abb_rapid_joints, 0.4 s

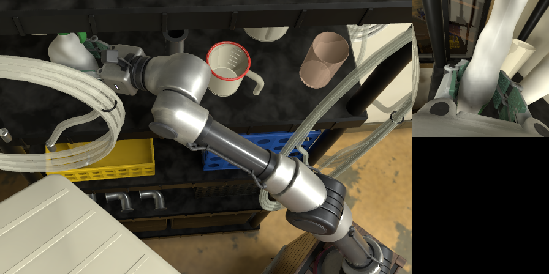R joints -18 30 36 0 45 2, 1048 108 557, 89 29 -36, 30 -95 -3, 59. Camera 592 395 1458, 16 -34 -93, -78 -62 9
MoveAbsJ [-18.4,30.1,35.9,-0.2,45.1,1.9], vmax, fine, tool0;
g_MoveTo 58.8;

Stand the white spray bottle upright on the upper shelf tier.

MoveAbsJ [-17.9,29.6,41.5,1.2,39.0,0.5], vmax, fine, tool0;
g_MoveTo 49.8;
